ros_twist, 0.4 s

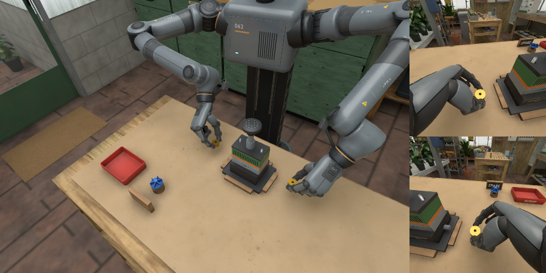R 519 15 921, 9 54 -84, 94 -32 -10, 9, tips 16 29 123, 25 65 124, 6 45 63, -14 43 57. L 566 302 919, -9 -54 -84, -99 1 10, 8, tips 17 -30 123, 25 -64 125, 6 -45 64, -14 -43 57. Base. Camera 1035 326 1575, -58 -39 -72, -48 87 -8

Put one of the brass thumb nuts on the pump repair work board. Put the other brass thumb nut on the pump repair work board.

right_twist: {linear: {x: 0.000, y: -0.003, z: -0.078}, angular: {x: 0.00, y: 0.00, z: 0.00}}
right_gripper: {position: 0.000}
right_thumb: {thumb_x: 0.000, thumb_y: 0.000, thumb_z: 0.000}
right_index: {index_x: 0.000, index_y: 0.000, index_z: 0.000}
right_middle: {middle_x: 0.000, middle_y: 0.000, middle_z: 0.000}
right_ring: {ring_x: 0.000, ring_y: 0.000, ring_z: 0.000}
left_twist: {linear: {x: 0.001, y: 0.004, z: -0.076}, angular: {x: 0.00, y: 0.00, z: 0.00}}
left_gripper: {position: 0.000}
left_thumb: {thumb_x: 0.000, thumb_y: 0.000, thumb_z: 0.000}
left_index: {index_x: 0.000, index_y: 0.000, index_z: 0.000}
left_middle: {middle_x: 0.000, middle_y: 0.000, middle_z: 0.000}
left_ring: {ring_x: 0.000, ring_y: 0.000, ring_z: 0.000}
cmd_vel: {linear: {x: 0.000, y: 0.000}, angular: {z: 0.000}}
